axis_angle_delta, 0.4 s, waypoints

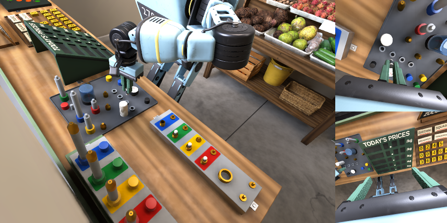R 438 -193 375, 0 0 -100, 0 -100 0, 110. L 427 211 83, 0 0 -100, 30 -95 0, 11. Base. Camera 739 676 575, -53 -43 -73, -72 68 12

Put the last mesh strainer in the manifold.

right position: 0.0 0.0 -0.1; rotation: -0.32 0.95 -0.03 0.1
left position: -1.5 14.4 1.0; rotation: 0.68 0.73 -0.01 0.4; gripper: 0.8
base: 0.0 0.0 0.0
